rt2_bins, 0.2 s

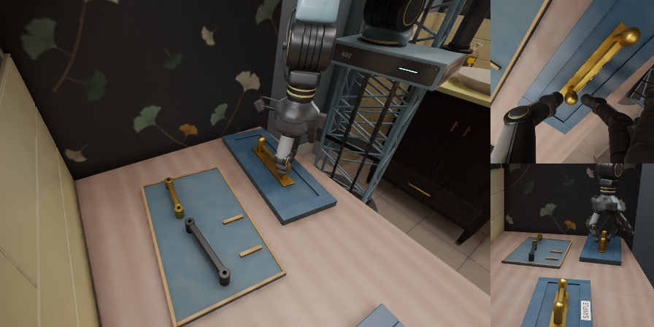R 615 71 76, 0 0 -100, -94 -33 0, 32, tips 0 -29 176, 30 124 157, 0 26 178, -30 124 157. Base. Camera 1058 355 461, -56 -55 -61, -73 68 5

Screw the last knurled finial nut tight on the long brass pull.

0 128 129 128 128 128 128 218 128 133 128 128 128 128 128 124 128 128 128 128 128 128 128
